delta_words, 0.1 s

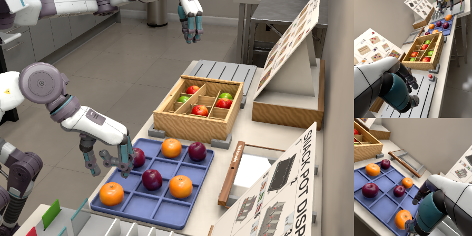R -158 562 736, 0 100 0, 99 0 -14, 28, tips 21 25 153, 22 91 155, 9 54 93. L 42 499 1459, 0 100 0, -45 0 89, 16, tips 22 -40 153, 34 -76 155, 9 -76 154. Base. Camera 1459, -1 50 86, 100 1 0

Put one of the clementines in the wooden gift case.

R left 1 down 4 near 1 tipaway 0 open 1t500500500i500500500m500500500 L right 0t500500500i500500500m500499500 B500500500
